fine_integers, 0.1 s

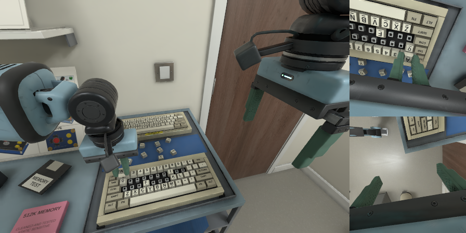R 388 -175 231, -1 0 -100, 97 22 -1, 110. L 422 143 70, 0 0 -100, -20 98 0, 17. Camera 199 0 400, 82 0 -57, 0 -100 0
38834,-17498,23140,-19541,-24532,35,10970,42228,14333,7044,-3160,31218,64,1667

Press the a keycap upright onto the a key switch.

38867,-17485,23129,-19541,-24535,39,10970,39839,13334,6544,-3579,31261,79,942
